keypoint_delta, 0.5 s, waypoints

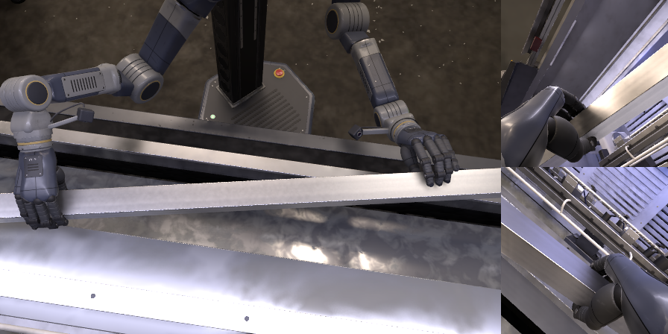R -366 873 234, 6 93 -37, 8 -37 -93, 30, tips 16 25 122, 21 71 125, 5 69 126, -13 70 122, -27 85 109. L 353 824 278, 15 -2 -99, 4 100 -2, 30, tips 15 -24 124, 20 -68 125, 4 -69 125, -13 -69 122, -28 -88 110. Camera 1988, 1 94 35, 100 -1 0

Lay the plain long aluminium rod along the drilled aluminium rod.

R500502502502493484500504513t502531489i499484496m500490496r500495499l500499501 L501498502499486499501515499t506458481i500518494m500506498r501507499l500499500
